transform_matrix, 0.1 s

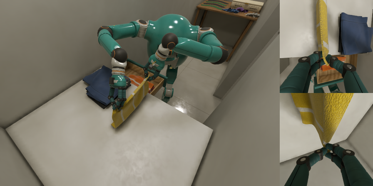R 771 -194 993, 71 9 -70, 24 90 37, 0, tips 0 -6 146, 12 6 147, -12 2 146. L 533 -88 993, 6 -35 -94, -40 -87 30, 0, tips 0 6 146, 12 -5 147, -12 -5 147. Base. Camera 1078 -15 1490, -64 -13 -76, -23 97 2
right matrix: -0.659 0.245 0.711 0.771 0.435 0.895 0.095 -0.194 -0.614 0.372 -0.696 0.993; gripper: 0.000; thumb: 0.000 -0.006 0.146; index: 0.012 0.006 0.147; middle: -0.012 0.002 0.146
left matrix: 0.914 -0.401 0.058 0.533 -0.358 -0.866 -0.350 -0.088 0.191 0.299 -0.935 0.993; gripper: 0.000; thumb: 0.000 0.006 0.146; index: 0.012 -0.005 0.147; middle: -0.012 -0.005 0.147
base: 0.000 0.000 0.000

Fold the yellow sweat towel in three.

right matrix: -0.660 0.240 0.712 0.775 0.433 0.896 0.098 -0.183 -0.614 0.373 -0.695 0.983; thumb: 0.000 0.008 0.139; index: 0.012 -0.008 0.142; middle: -0.012 -0.008 0.142
left matrix: 0.915 -0.401 0.047 0.538 -0.359 -0.860 -0.363 -0.078 0.186 0.315 -0.931 0.982; thumb: 0.000 -0.023 0.127; index: 0.012 0.017 0.135; middle: -0.012 0.018 0.134
